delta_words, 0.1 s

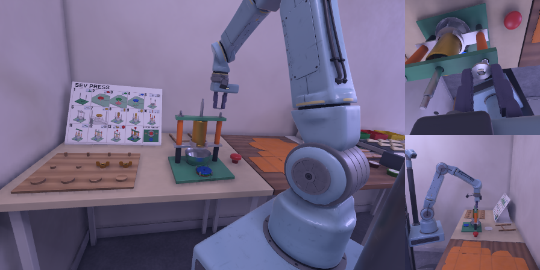R 66 102 731, 0 100 -1, 95 0 31, 23. Base. Camera 351, 3 30 95, 99 -10 0

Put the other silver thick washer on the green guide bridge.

R right 8 down 9 near 7 close 7 B500500500
